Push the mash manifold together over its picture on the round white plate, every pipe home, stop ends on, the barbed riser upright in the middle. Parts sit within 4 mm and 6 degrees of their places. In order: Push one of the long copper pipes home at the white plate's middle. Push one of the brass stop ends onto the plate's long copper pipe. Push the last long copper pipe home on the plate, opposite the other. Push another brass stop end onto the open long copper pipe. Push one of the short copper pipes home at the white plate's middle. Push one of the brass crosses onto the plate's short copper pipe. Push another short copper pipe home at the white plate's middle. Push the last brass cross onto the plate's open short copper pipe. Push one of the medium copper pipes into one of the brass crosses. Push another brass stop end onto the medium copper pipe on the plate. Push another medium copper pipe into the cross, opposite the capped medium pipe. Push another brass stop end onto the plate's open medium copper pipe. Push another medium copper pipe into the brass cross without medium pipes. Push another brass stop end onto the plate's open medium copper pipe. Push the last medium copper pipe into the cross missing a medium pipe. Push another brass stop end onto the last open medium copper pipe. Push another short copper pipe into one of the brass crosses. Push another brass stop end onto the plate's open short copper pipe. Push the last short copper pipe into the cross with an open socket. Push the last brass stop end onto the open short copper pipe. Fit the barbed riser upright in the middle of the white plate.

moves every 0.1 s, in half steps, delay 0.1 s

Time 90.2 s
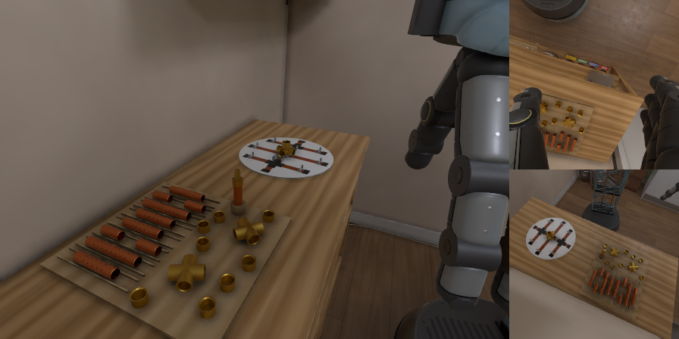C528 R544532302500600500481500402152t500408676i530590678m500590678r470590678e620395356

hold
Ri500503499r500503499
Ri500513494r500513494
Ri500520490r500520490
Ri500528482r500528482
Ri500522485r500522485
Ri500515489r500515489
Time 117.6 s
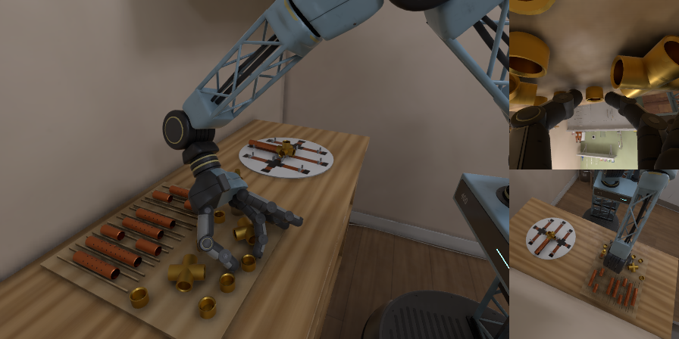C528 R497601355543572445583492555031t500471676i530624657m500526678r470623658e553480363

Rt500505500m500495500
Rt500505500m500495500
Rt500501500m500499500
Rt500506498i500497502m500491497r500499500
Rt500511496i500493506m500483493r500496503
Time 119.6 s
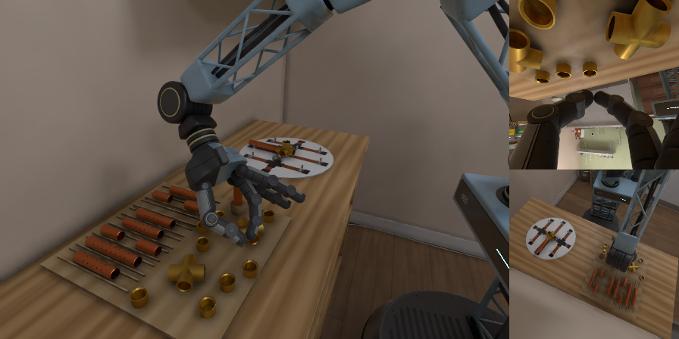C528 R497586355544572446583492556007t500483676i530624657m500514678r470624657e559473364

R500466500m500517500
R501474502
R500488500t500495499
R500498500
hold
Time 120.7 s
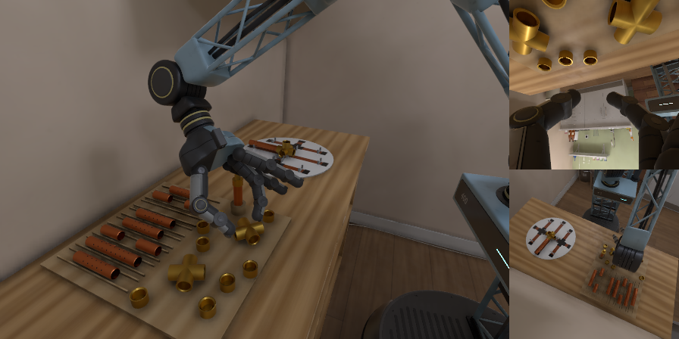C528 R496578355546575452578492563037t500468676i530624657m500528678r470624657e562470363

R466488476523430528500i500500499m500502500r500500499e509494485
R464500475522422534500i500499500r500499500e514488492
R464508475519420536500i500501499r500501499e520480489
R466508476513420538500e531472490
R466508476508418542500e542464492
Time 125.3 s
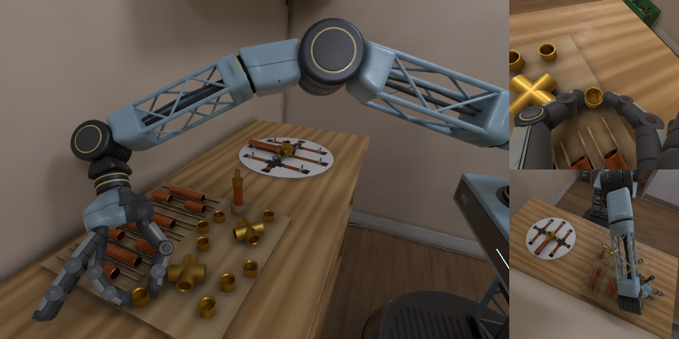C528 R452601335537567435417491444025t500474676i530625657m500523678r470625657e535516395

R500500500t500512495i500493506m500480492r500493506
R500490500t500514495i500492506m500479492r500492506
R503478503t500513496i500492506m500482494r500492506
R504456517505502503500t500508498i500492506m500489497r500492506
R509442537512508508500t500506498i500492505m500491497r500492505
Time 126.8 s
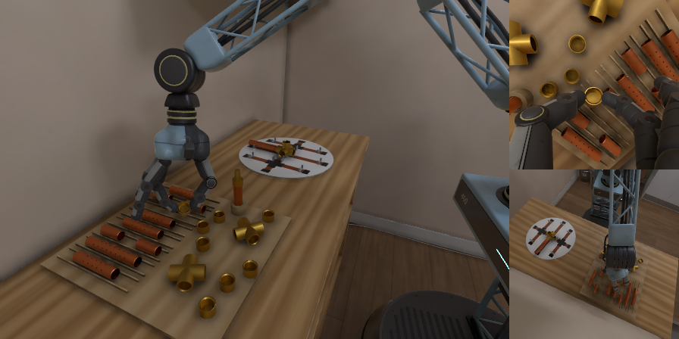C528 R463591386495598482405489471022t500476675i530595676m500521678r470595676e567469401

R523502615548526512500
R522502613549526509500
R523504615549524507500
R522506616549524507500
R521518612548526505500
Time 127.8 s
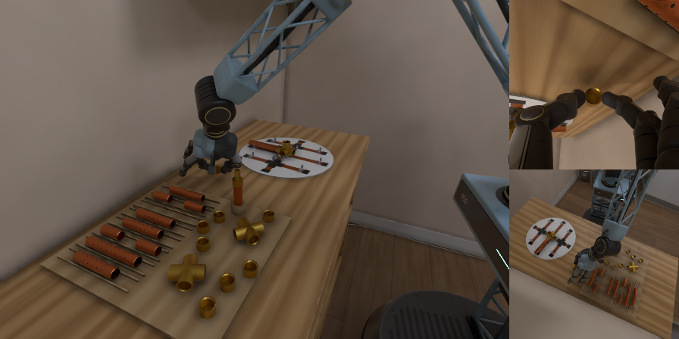C528 R473598441491583554401487502022t500476675i530595676m500521678r470594676e564467372

Rt500511496m500483493
Rt500507498i500499501m500490497r500499501
Rt500506498m500491497
R500504500
R500508500
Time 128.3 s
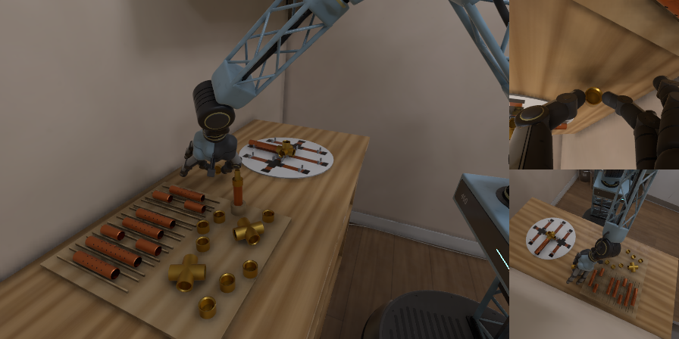C528 R473598441491583556401488502023t500475675i530594677m500522678r470594677e564468371

R500514500i500500499r500501499
R500520500503500500500
R500520500
R499516498
R498506501
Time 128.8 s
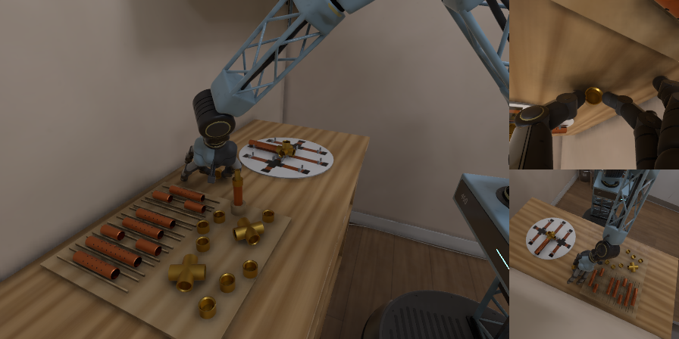C528 R473602441491582557401488502023t500475675i530594676m500522678r470594676e561470369

Rt500507498i500501500m500488496
Rt500508498m500486495
R500504500500498500500t500510497m500484494
hold
Rt500504499m500493498
Rt500499500m500501500
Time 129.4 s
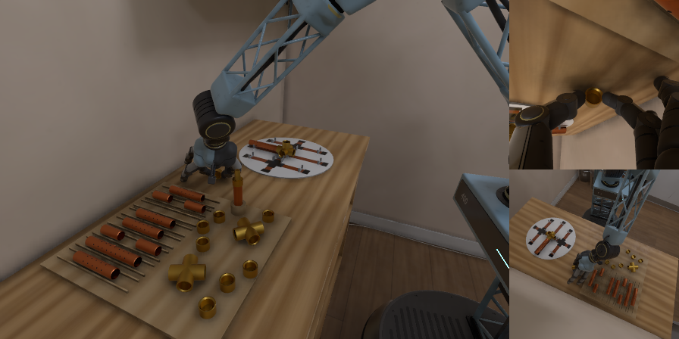C528 R473603441491582557401488501022t500476675i530595676m500522678r470595676e561471369

hold
Rt500498500m500501500
hold
Rt500497501m500501500
R500502500t500492501i500505497m500506500r500505497
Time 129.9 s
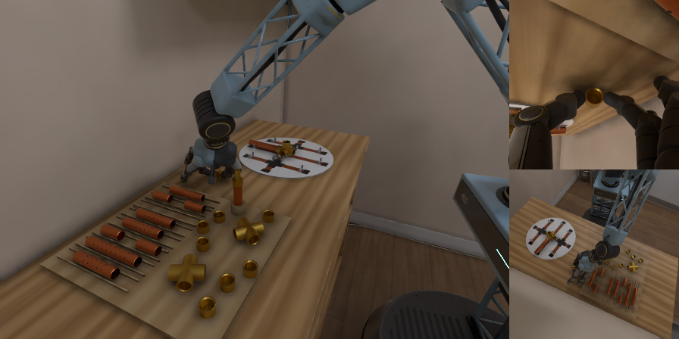C528 R473603441491582557401488501026t500475675i530595676m500524678r470595676e561471369

Rt500490501i500516491m500507500r500517491
R501500502497500500500t500488501i500520488r500520488
R500498503492500499500t500489501i500518489m500502500r500517489
R501498507480502498500t500491501i500512492r500513491e510488551
R502498512463504496500t500493501i500509494e513488577
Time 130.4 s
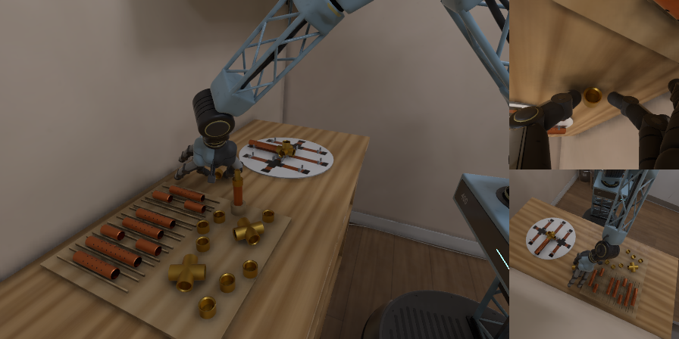C528 R473602441491583555401489501040t500467675i530613665m500531678r470613666e561470371

R503498516452504495500i500508494r500506495e513494590
R500500516447502494500t500497501r500504496e510502595
R497500513452502498500t500501501e505508586
R498498510463502499500t500504500r500503498e505508570
R499498506476502499500t500506500
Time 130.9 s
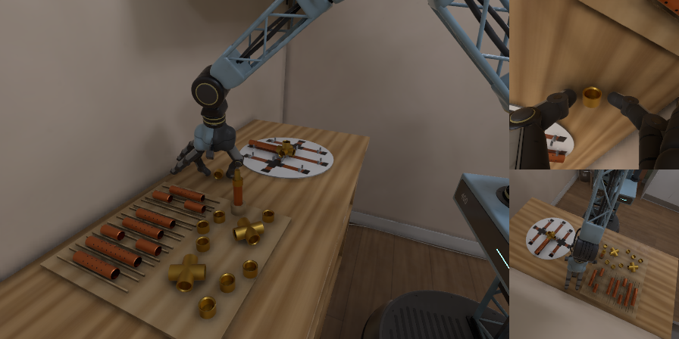C528 R473602444496598519400495508046t500462677i530624658m500531678r470623657e564470394

Rt500505499
hold
hold
hold
R504502499498502501500t500501500
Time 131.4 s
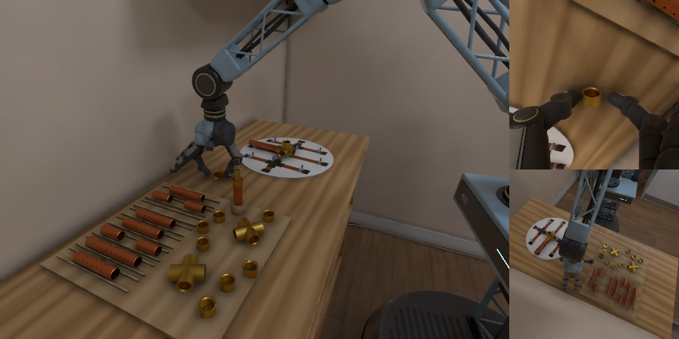C528 R473602444497599512400496509040t500467676i530624657m500531678r470625657e564471397

R507504499498504501500
R507504499498504501500e500498490
Re495502481
Re491502476
Rm500498499e491504476
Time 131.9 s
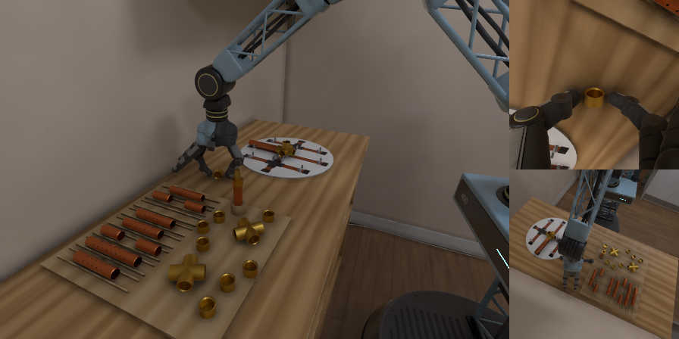C528 R474603443496599511401495511039t500468676i530624657m500531678r470625657e564470395

Rt500504500m500495499
Rm500495500
Rt500504500m500496500
Rt500504500m500496500
Rt500504500m500495500
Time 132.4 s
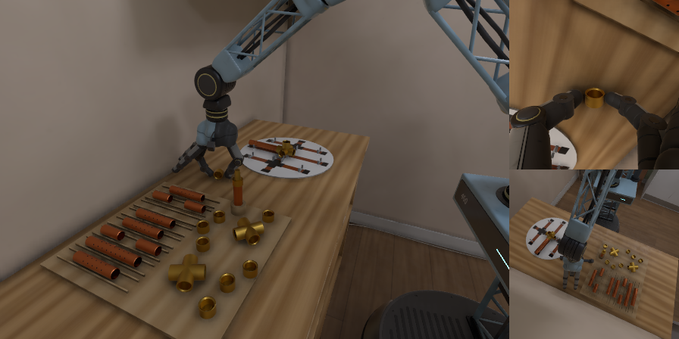C528 R474603444497599510401496511032t500471676i530624657m500526678r470625657e563471393

Rt500504500
Rt500504500m500496500
Rt500501500m500497499
Rt500504499i500498502m500491497r500497503
Rt500508497i500493506m500486495r500493506
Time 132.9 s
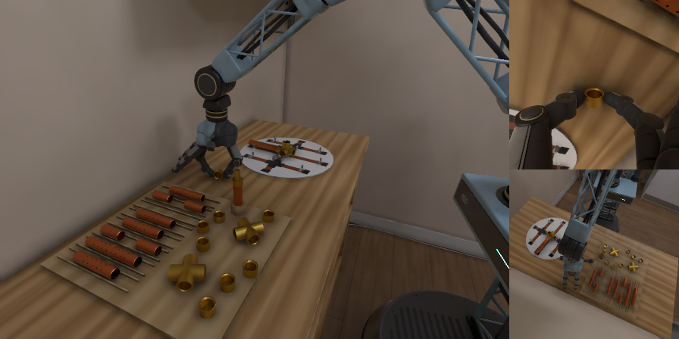C528 R474603443497599511401495511026t500474676i530624657m500523678r470625657e563471393

R501498504500498500500t500509497i500491508m500486495r500493506
R502492509500496500500t500510497i500491507m500485495r500492506
R510484531500484500500i500491507r500492506
R518478557501472502500i500493505r500492506
R528478588501458502500r500492505
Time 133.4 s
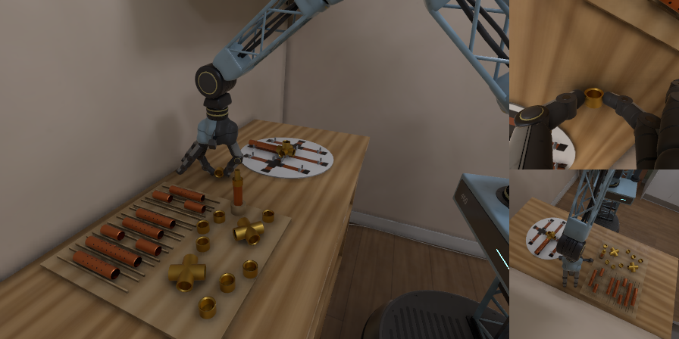C528 R475601447496599510400496503023t500475675i530611669m500522678r470614666e566469397

R533480605500448500500r500492505
R536484615500444500500i500499501r500492505
R539484618500442500500i500498501r500492505
R537484616500442500500
R536484615500442500500i500499500r500497502
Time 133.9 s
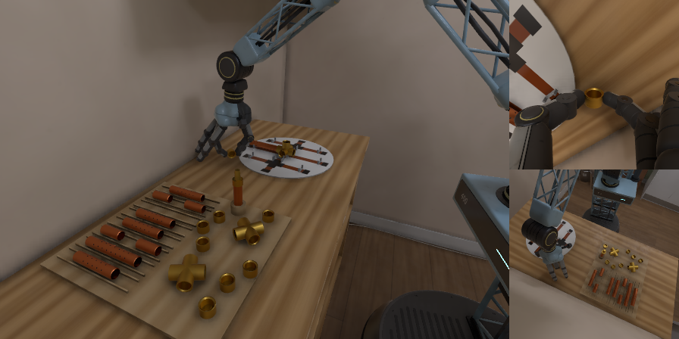C528 R483597472492599508408496462023t500475675i530608670m500522678r470603673e573469414

R536484615501444502500
R536486615501444502500e534522580
R533496602500450500500i500506496r500501499e525528570
R526514580500460500500e506530549
R513524548501474502500e492524522
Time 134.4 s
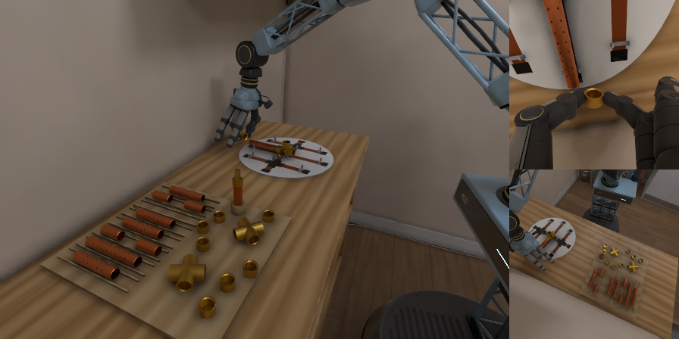C528 R492593501489599503438495422023t500475675i530601675m500522678r470600675e582474435

R506524523501488502500r500498501e485516504
R502516506e489508499
hold
hold
hold
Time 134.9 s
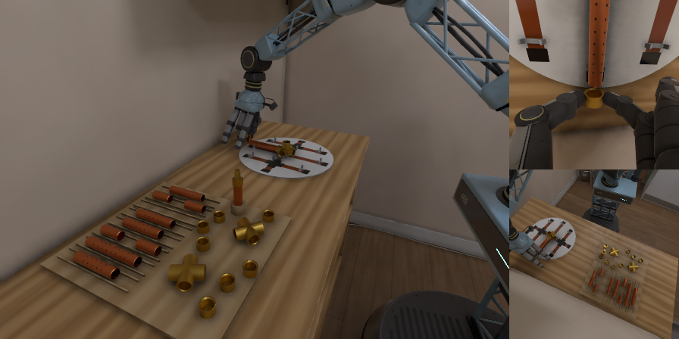C528 R494598508488599501447495415023t500475675i530602674m500522678r470599675e580478438

R499506498500498497500
R497512497
R497516497
R500516500
R502512499
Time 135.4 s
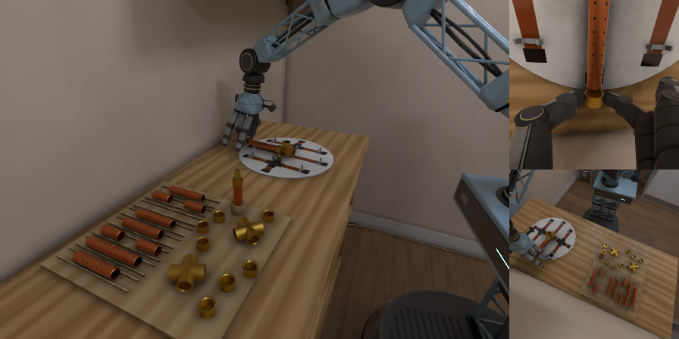C528 R494600507489599501448496415023t500475675i530602674m500522678r470599675e579479439

R505508496
R512500493
R515500490
R518500491
R517500489
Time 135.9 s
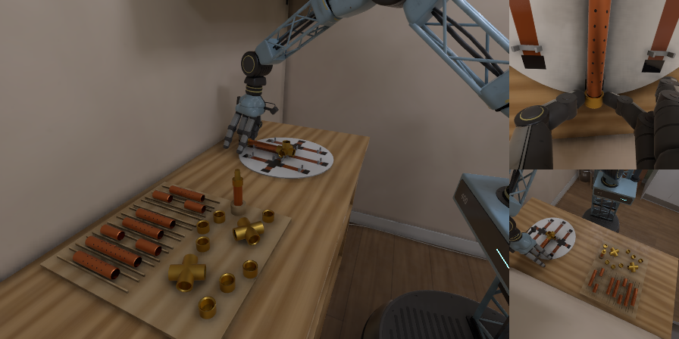C528 R495602506489599502448496415023t500475675i530602674m500522678r470599675e580478438

R514500492
R509500495
hold
hold
hold
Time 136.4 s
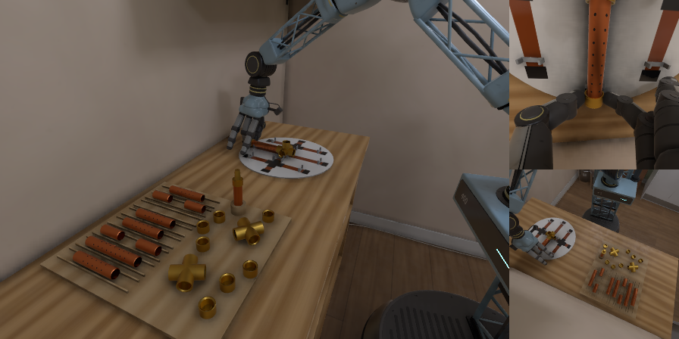C528 R498602504489599502448496415023t500475675i530602674m500522678r470599675e582475437

R499500498500498500500t500504499i500503498m500493498
Rt500501500i500501500m500499500
Rt500499500m500501500
R500502500
Rt500499500m500500499
Rt500498500m500501500r500502499
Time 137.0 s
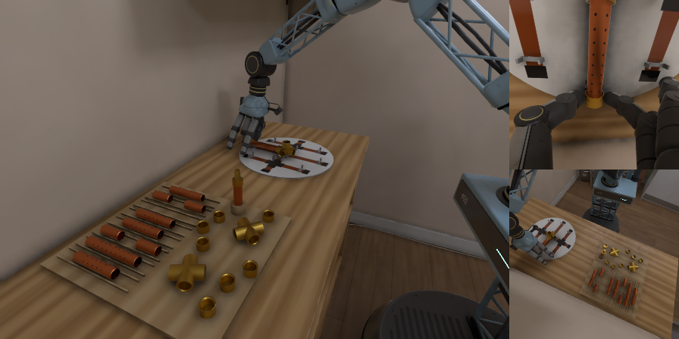C528 R498602504489599502449496414026t500474676i530602674m500524678r470599675e582475437

Rt500494500i500505497m500505500r500506497
R500500500t500496500i500510494m500503500r500511493
R500492500t500492501i500511492m500505500r500512492
R500480497t500489501i500513491m500506500r500513491
R493458485500496500500t500489500m500509500r500513490
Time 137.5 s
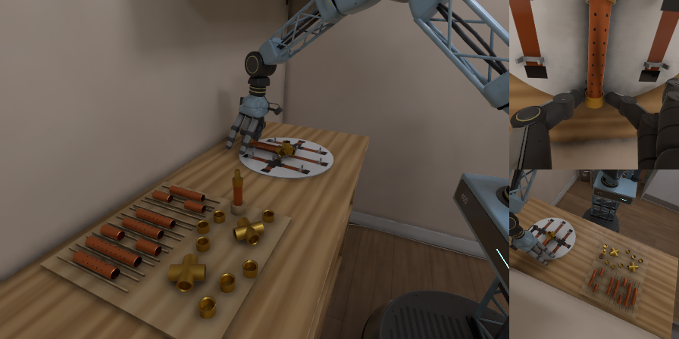C528 R498601504489599502449496414034t500470675i530609669m500528678r470608670e582475437

R484444464499488498500t500489500i500508494m500511500r500511491
R468450435500478497500t500490500i500505496m500511500r500508493
R458470410500470497500t500489500i500505496m500512500r500505496
R450488394500466497500t500488500i500505495m500512500r500503498
R448496388500464497500t500488500i500505495m500512500
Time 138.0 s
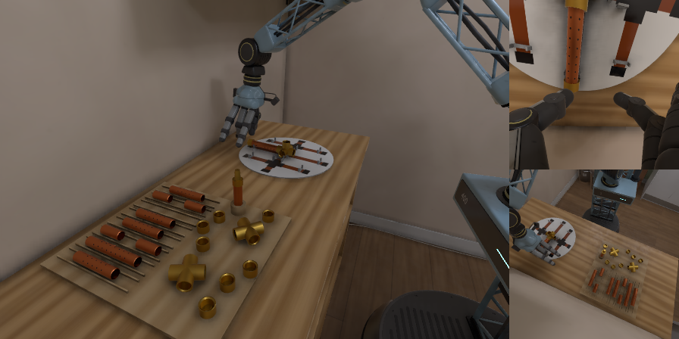C528 R493591492490600500461496408063t500455676i530619662m500542678r470623658e583470431

R447500386500464497500t500488500i500505496m500512500
R447500386499462498500t500487500i500503497m500512500e474498462
R448500388499462498500t500487500m500512500
R448500388500464497500t500487500i500505496m500512500
R448500388500464497500t500486500i500503497m500512500
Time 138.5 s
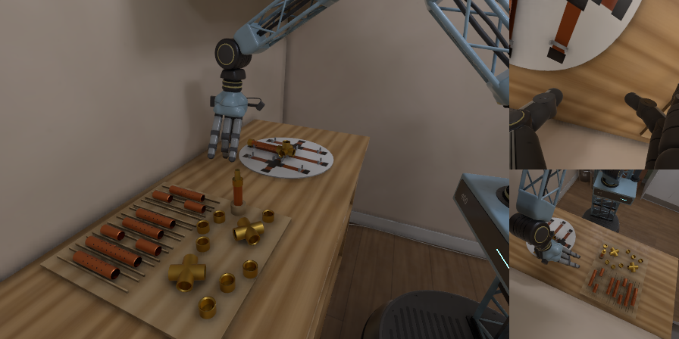C528 R478591460493600497497497400102t500436676i530619662m500562679r470625657e576468419

R448500388500464497500t500489500m500512500
R448502388500462497500t500488499i500505496m500511499
R448502388500462497500t500489500i500505496m500511500
R447500386500464500500t500489500m500510500
R448498388500464500500t500493500i500504496
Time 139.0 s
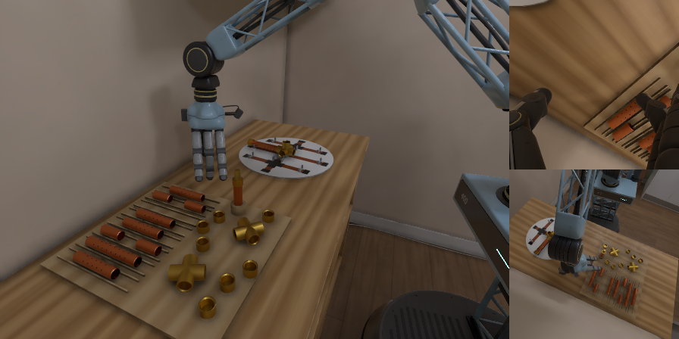C528 R466591434497600497527498404133t500421676i530621660m500578678r470625657e570471412

R448500388502464499500t500496500i500502498
R447502386502464499500
R448500385502462499500
R450500387502462499500
R448500388502464499500e457534450
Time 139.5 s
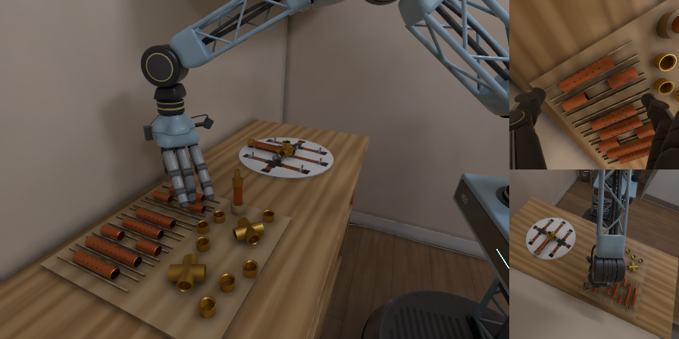C528 R452591404499600497557498418147t500414676i530624657m500585678r470625657e560477403

R448502388500464500500e457538447
R448500388501464502500
R449504389503464500500
R450512391503464500500
R454520398501466502500
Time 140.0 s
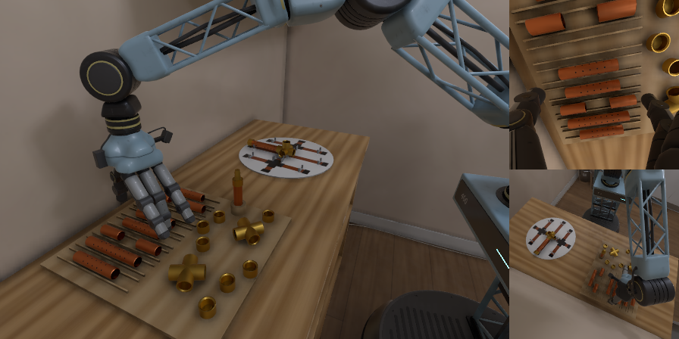C528 R437591373501600499583499444148t500413676i530625657m500585678r470625657e546491386

R465516425501476502500
R478506451500484500500
R490500478
hold
hold
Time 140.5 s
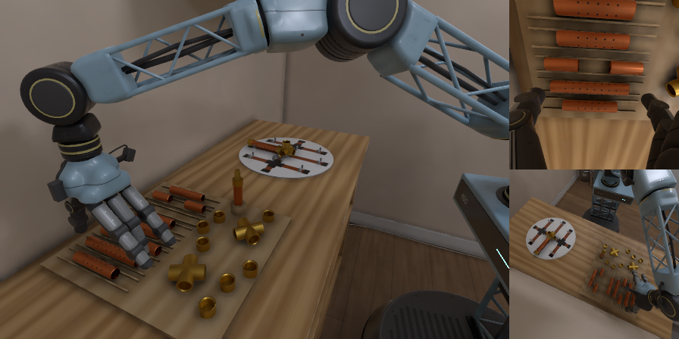C528 R431594358502600500591499458148t500413676i530625657m500585678r470625657e541499380

hold
hold
R497508505501500502500
R493518511
R493528508
